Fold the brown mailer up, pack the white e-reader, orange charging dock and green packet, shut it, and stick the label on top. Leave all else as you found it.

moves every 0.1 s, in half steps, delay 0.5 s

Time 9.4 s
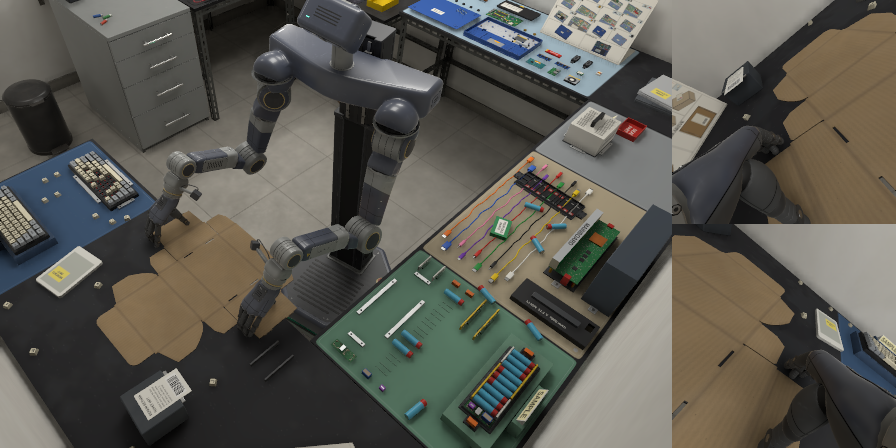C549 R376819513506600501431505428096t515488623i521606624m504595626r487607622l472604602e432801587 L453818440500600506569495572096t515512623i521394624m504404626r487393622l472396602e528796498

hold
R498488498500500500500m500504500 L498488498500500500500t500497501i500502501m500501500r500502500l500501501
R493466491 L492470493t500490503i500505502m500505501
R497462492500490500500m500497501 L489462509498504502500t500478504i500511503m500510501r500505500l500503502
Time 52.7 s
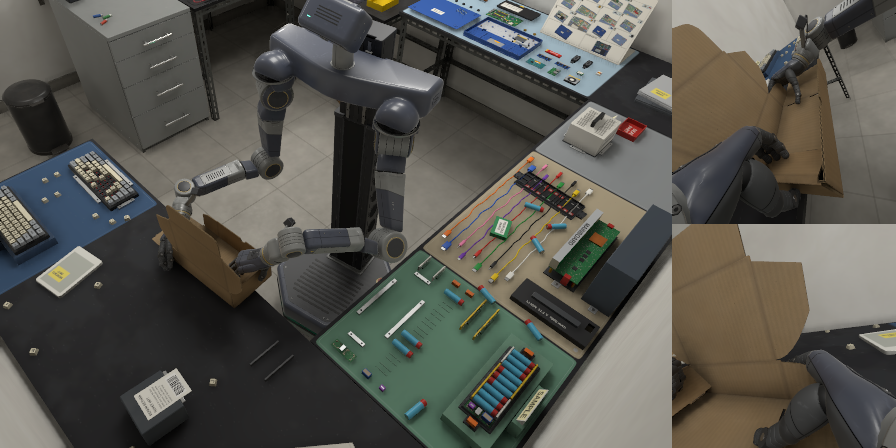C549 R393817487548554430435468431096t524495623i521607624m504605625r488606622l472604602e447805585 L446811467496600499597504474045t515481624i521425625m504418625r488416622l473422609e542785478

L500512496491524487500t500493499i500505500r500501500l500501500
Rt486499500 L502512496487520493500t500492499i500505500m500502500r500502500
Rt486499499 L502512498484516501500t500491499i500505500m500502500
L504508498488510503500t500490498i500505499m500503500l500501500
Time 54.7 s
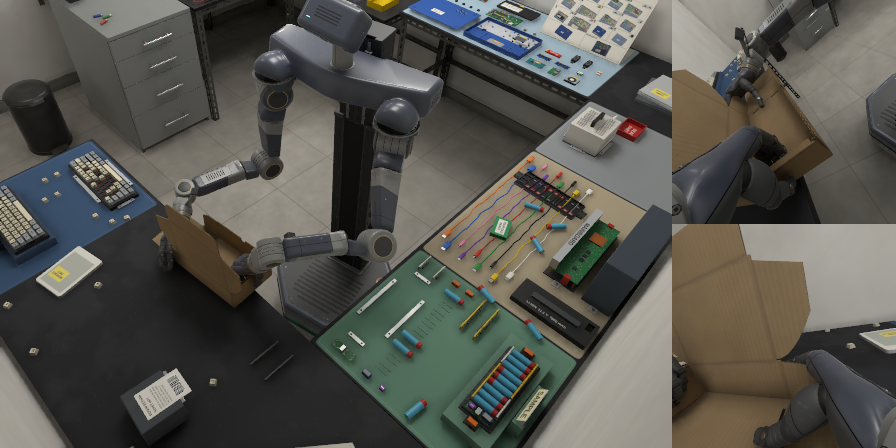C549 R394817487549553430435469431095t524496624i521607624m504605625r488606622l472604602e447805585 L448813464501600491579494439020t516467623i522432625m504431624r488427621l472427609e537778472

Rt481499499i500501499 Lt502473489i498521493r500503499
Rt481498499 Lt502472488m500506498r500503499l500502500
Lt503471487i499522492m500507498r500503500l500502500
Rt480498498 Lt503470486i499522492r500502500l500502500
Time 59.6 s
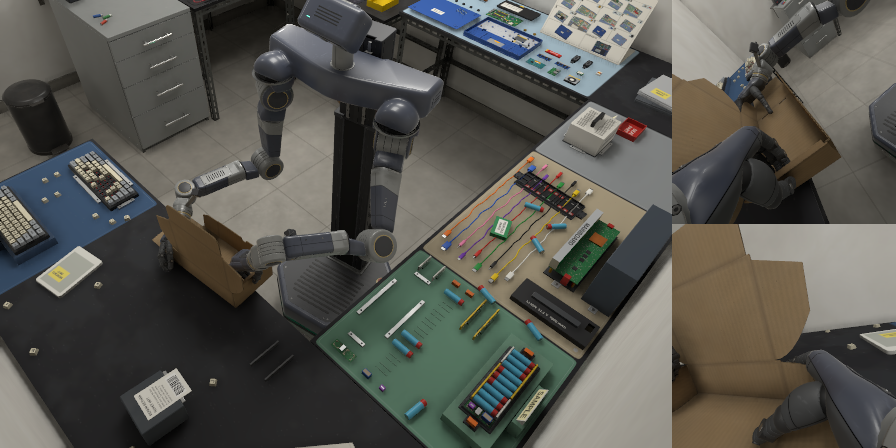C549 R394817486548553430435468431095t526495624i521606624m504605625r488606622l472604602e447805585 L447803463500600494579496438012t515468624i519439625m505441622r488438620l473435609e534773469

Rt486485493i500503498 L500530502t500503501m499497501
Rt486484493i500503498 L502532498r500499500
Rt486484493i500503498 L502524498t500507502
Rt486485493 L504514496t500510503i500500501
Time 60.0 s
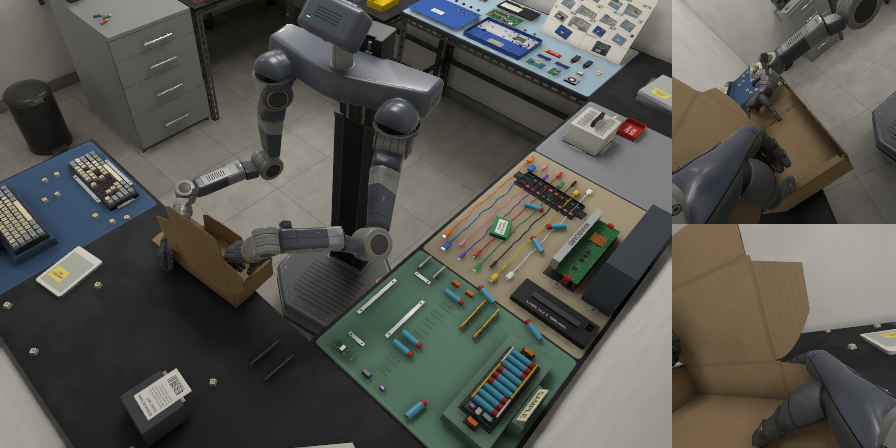C549 R394817486548553430435468431096t525492623i521607624m504605625r488606622l472604602e447805585 L443801466500600495579496438015t515468623i520438625m505439624r488437621l473434609e531772469

Lt500512503
Rt487487493 Lt500513503
Rt488489494 Lt501514503
Rt488491495 L506508494t501515503
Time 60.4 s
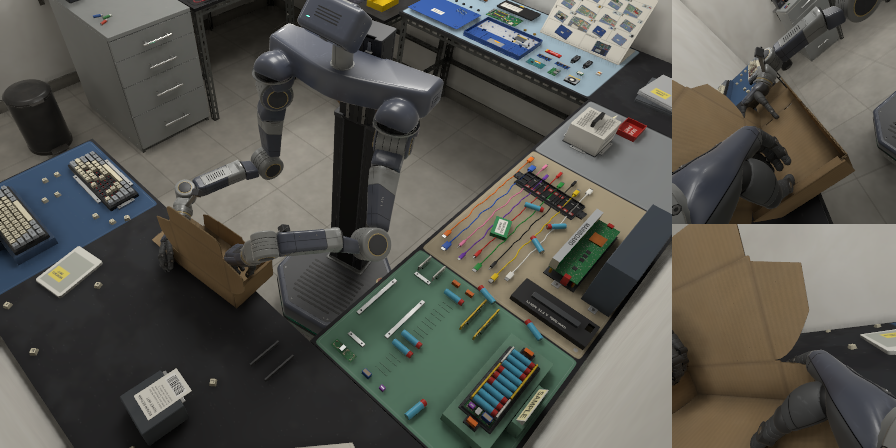C549 R394817486548554431435468431096t526489623i521607624m504605625r488606622l472604602e447805585 L442805467500600495579496438013t515464622i521436625m504437624r488436621l473433609e531774470

Rt489494497 L500504504502496498500t501515502
Rt489495498 L493500513502492498500t501517502i500499500m500498501r500499500l500499500e498498500
Rt487497498 L485500517502482498500t502515501i500498500e500502502
Rt487498499 L481500517502470498500t503511501i500497500m500497501r500498500l500498500e498506506
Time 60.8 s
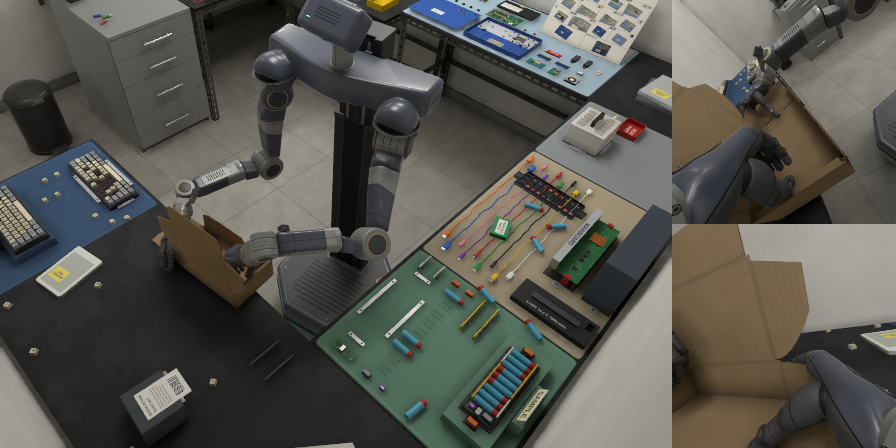C549 R394817486548554431436468431096t527482620i521607624m504605625r488606622l472604602e447805585 L442805467500600494578496438014t514466624i521436626m504437624r488435621l473433609e531774470

Rt486500500 L477502518502464498500t502506500r500498500e495510508
Rt484500500 L477506516502464496500t500496499m500498500r500498500l500498500
Rt485501500 L483528511502464498500t499491499
R512522497t485502500 L489548507500464500500i500499500m500499500r500499500
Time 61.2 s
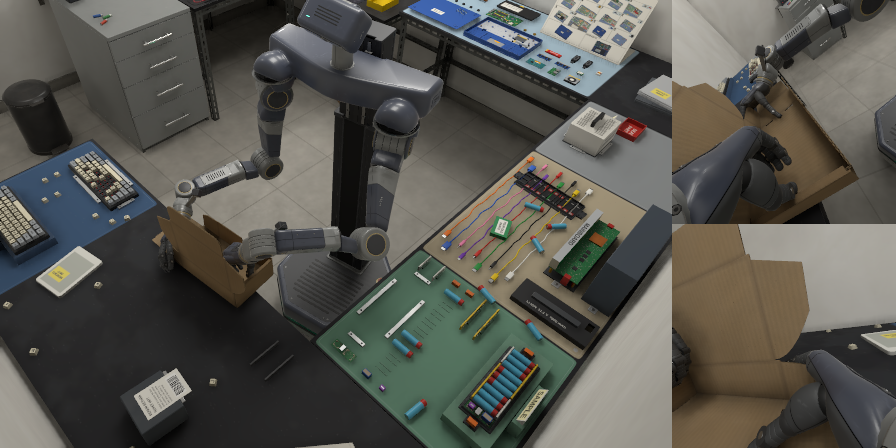C549 R394818486548554431436468430096t527481620i521607624m504605625r488606622l472604602e447805585 L440805469502600496583496444029t514479625i521435626m504435625r488435621l473432609e530774471

R504512498t484504501 L494554504500468500500
R496500502t484505501i499502499m500499500r500499500l500499500 L494548502500476500500t500497500
R485490509500496496500t485506501i499501499 L496542502500486500500
R477482516505494490500t487507502m500498500r500498500 L500532502
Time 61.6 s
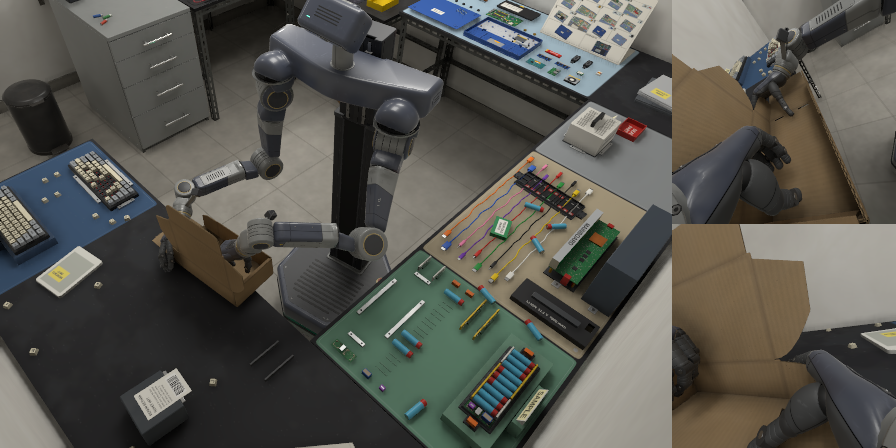C549 R394818486549554431436469430096t527482621i521607624m504605625r488606622l472604602e447805585 L436808473505600498595495468032t516480625i521433626m504433625r488432621l473430609e530776473

R474478524509490487500t495505502i500498501l499501499 L502520502
R474480528515486483500t501503502i501498501m500498500r500498500l499502499 Lm500498501
R474482526518484481500t503501501l499502499 Li500496501m500497501
R474482524518484481500t502502501i501498501m500498500r500498500l499502499 Li500495501
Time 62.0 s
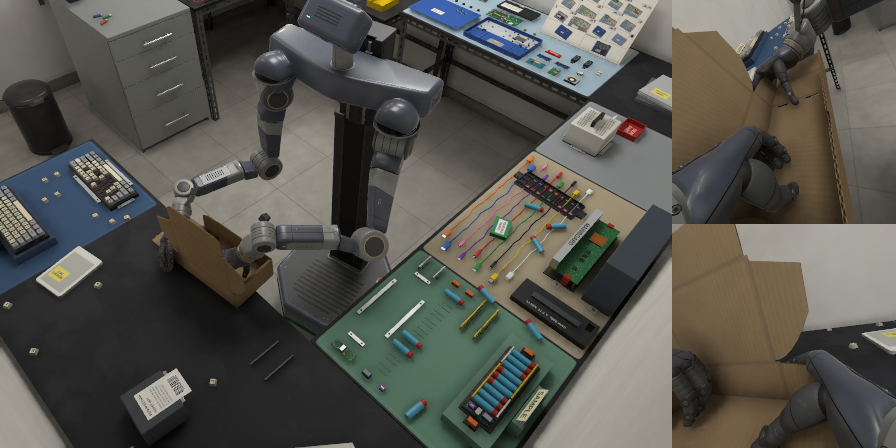C549 R393817487551554433436471428096t519486622i520606624m504605625r488605622l473601604e445805584 L434818473505600500599495487027t516474625i521433625m504433625r487432621l473430609e532782477

R476484524518486481500t501505501 Li500494501m500496501
R478486520517488483500t500501500i500499500 Li500493502
R485490515511492489500t500504501i500499500m500498500 Lt499501499m500495502
R493494508506494494500t500498500m500499500 L506518500i500492502
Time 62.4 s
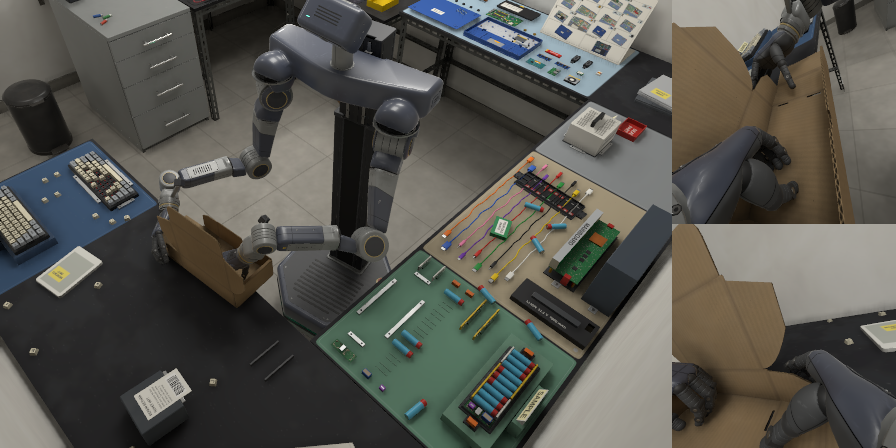C549 R387812493565553446442489419096t514491624i521603625m504603625r488603622l472600605e434802582 L434819473504600500599496487024t516474625i521436624m504435624r487432621l473430609e532783478

Lm500495502
Ri500501500m500501500 Li500491502
Lm500495502
Li500490502m500494502
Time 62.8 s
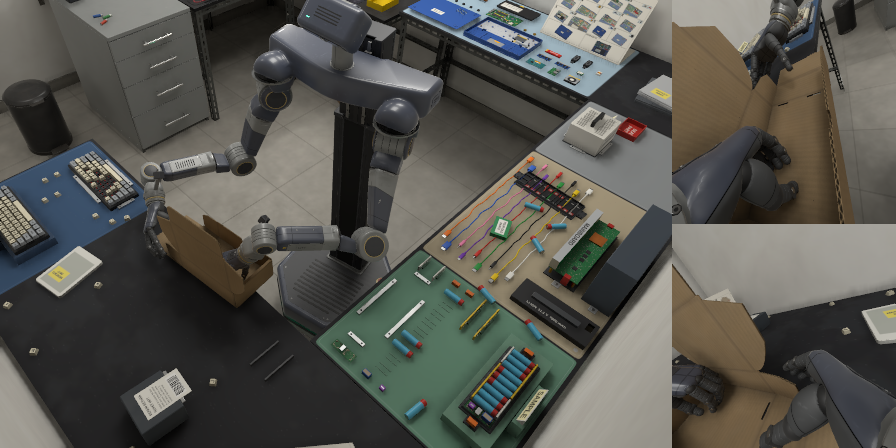C549 R383809498575550456448503415091t515495625i521601626m504601625r488602622l472600605e424797581 L434819473504600500599496487025t515474624i521435624m504434624r487432621l473430609e532783478

R500500500 Li501490503
Li501489503
R498500500 Lm500494503
R498502500 Li500488502
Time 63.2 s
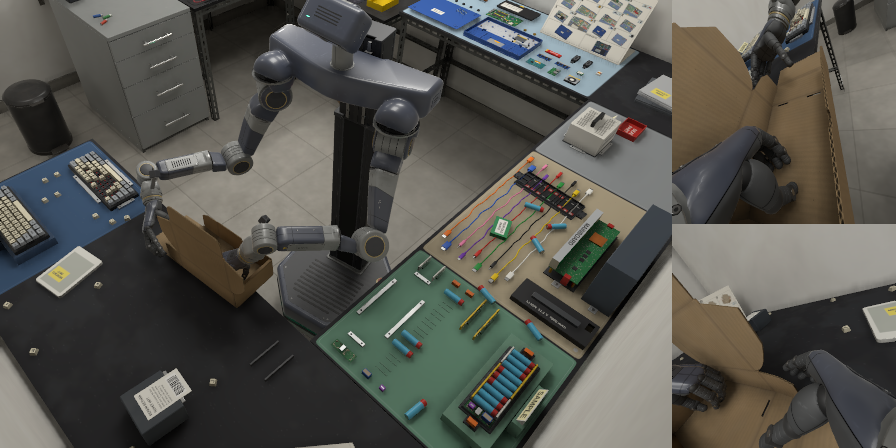C549 R383809498575550458449504414093t515493625i521602626m504601625r488602622l472600605e423797581 L434819473503600500599497487026t515475624i521435624m504433625r487432621l473430609e532783478

L504520502i500488502
hold
R500500500 Li500487502m500496502
hold
R500502506502494502500 Li500486502
R497504516503482508500
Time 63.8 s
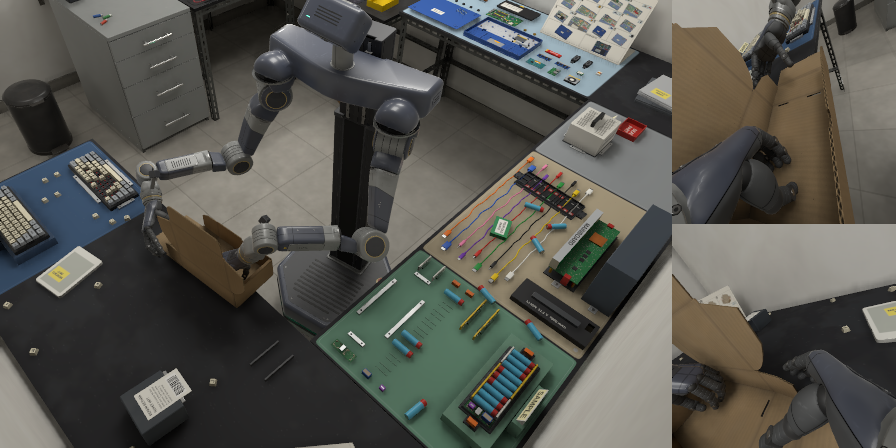C549 R383809498575550458449504414093t515493624i521602626m504601625r488602622l472600605e422797581 L434818473503600500599497487027t515475624i521434625m504431625r488432621l473430609e532783478

R502504528505472512500
R515502539505470514500 Li500485502
R529502540505470516500
R540502527505470518500 Li500484502m500497502
R551500510504474520500i499497500
R563500491506480523500 Li500484502
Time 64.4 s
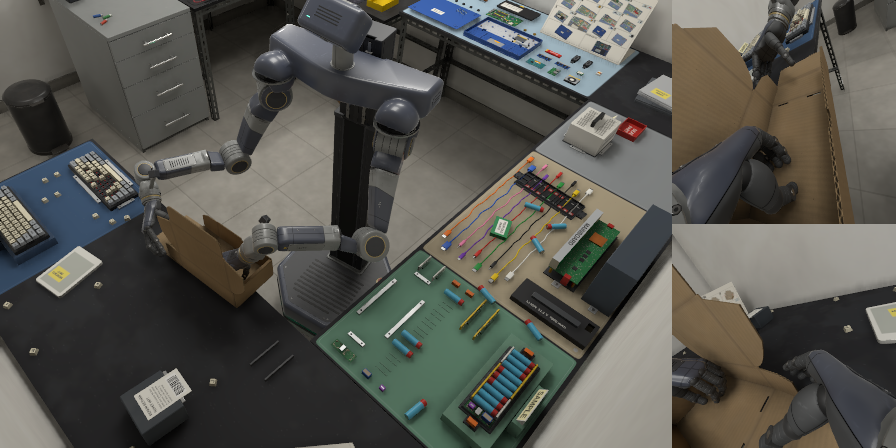C549 R383810502577555468459504409094t515493624i521601626m504601625r488602622l472600605e418794581 L434818473503600500599497487027t515475624i521434625m504431625r488432621l473430609e532783478

R566500473506494525500i500497500e534518507 Li500483502
R566498457504510522500i501498500
R536496473501512514500 Li500483502
R483500515498496500500
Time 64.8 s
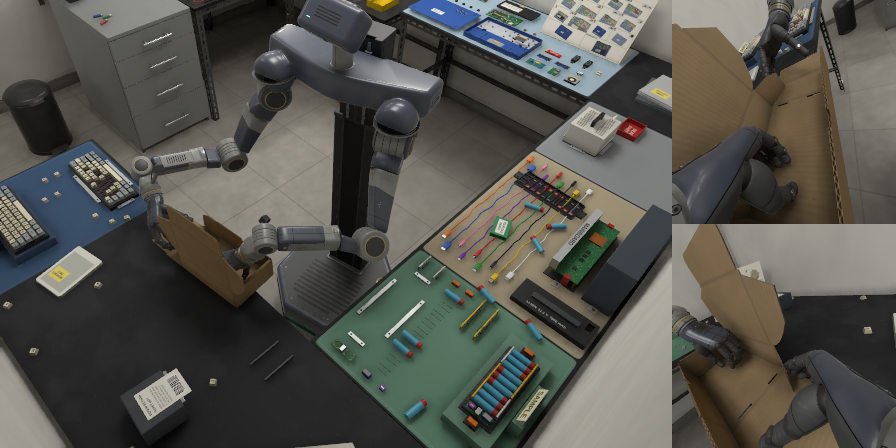C549 R390810508574565484477503403095t515493624i521604625m504601625r488602622l472600605e419795582 L434818473503600500599497487027t515475624i521434625m504431625r487432621l473430609e532783478

R444502550499490490500i501502500 Lm499498502
R437502565497498486500
R457502565497510490500i500502500
R486500553498522496500 Li500484501
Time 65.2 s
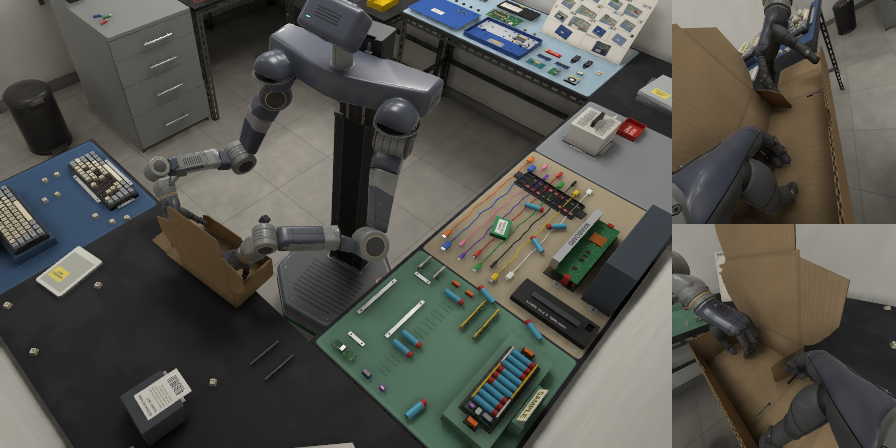C549 R403810502562578488477503403092t515493625i521598625m504601625r488602622l472600605e427799583 L434818473503600500599497487028t515475624i521433625m504431626r487432621l473430609e532783478

R509502541500528498500
R518504529502530498500
R521504518502532500500 Lm500498501
R524502504502532502500 Li501488501
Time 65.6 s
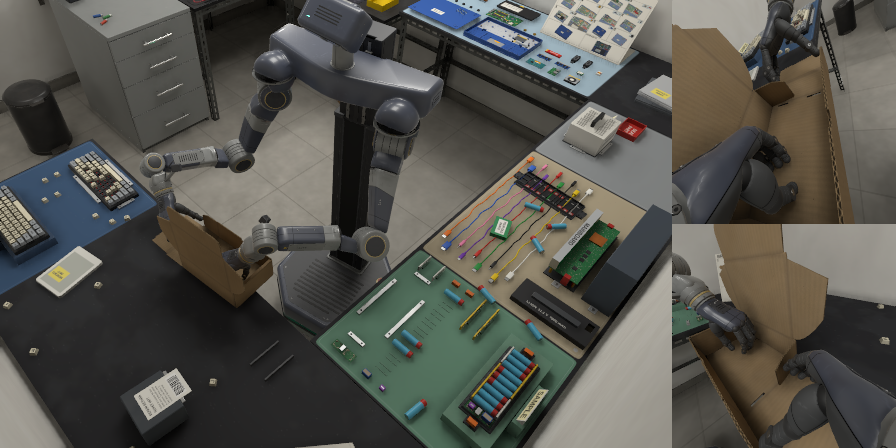C549 R393811513567573488479503402093t515493625i521601625m504601625r488602622l472600605e424797586 L434818473503600500599497487028t515475624i521432626m504432626r487432621l473430609e532783478

R524500496502532504500 Li501489501
R525500492502532504500 Li501489502
R512500481504528504500 Li501490502
R487500459504520504500
